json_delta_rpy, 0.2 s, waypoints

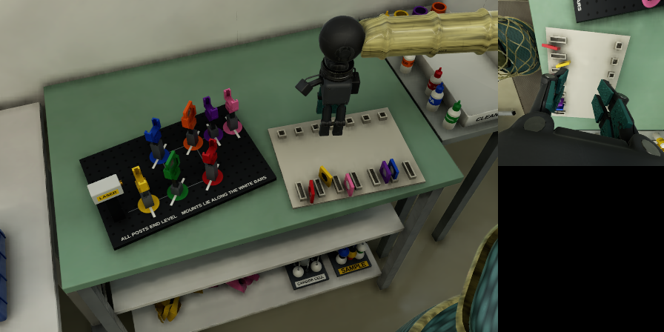R 654 -163 982, 0 -2 -100, 88 -47 1, 54. Camera 82 354 1849, 51 -27 -81, -49 -87 -1

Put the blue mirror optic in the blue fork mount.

{"arm": {"position": {"x": -31.8, "y": -38.8, "z": -20.9}, "rotation": {"roll": 0.0, "pitch": 0.5, "yaw": 3.1}}}
